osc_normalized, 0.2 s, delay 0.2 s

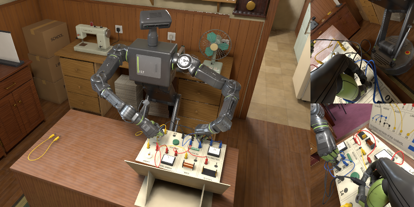R 434 199 910, -70 37 -61, 63 72 -28, 1, tips 17 34 106, 19 57 107, 7 44 63, -10 42 56, -22 42 51. L 356 413 843, -11 0 -99, 28 96 -3, 0, tips 12 -36 123, 18 -56 126, 6 -45 63, -10 -43 56, -22 -42 51. Base. Camera 1437 487 1827, -78 -25 -58, -32 95 1

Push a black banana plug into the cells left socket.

[0.000, 0.000, 0.000, 0.000, 0.000, 0.000, 1.00, 0.000, 0.000, 0.000, 0.000, 0.000, 0.000, 0.000, 0.000, 0.000, 0.000, 0.000, 0.000, 0.000, 0.000, 0.000, -0.002, 0.003, -0.040, 0.000, 0.000, 0.000, 0.99, 0.000, 0.000, 0.000, 0.000, 0.000, 0.000, 0.000, 0.000, 0.000, 0.000, 0.000, 0.000, 0.000, 0.000, 0.000, 0.000, 0.000, 0.000]
